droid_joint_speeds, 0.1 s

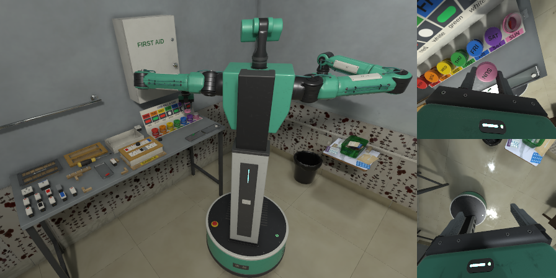R joints 105 80 -94 131 -81 97 -127, 404 -363 1075, 0 0 -100, -1 -100 0, 110. L joints 59 93 -78 117 -97 72 -140, 401 516 892, 0 -1 -100, 25 -97 0, 47. Torso joints 655. Base. Camera -1083 -40 1605, 82 22 -53, 24 -97 -3

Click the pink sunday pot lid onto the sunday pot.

[0.00, 0.01, 0.00, 0.00, 0.00, 0.00, -0.01, 0.00, 0.00, 0.00, 0.00, 0.01, 0.00, 0.01, 0.01, 0.65, 0.000, -0.003, -0.047, -0.20]
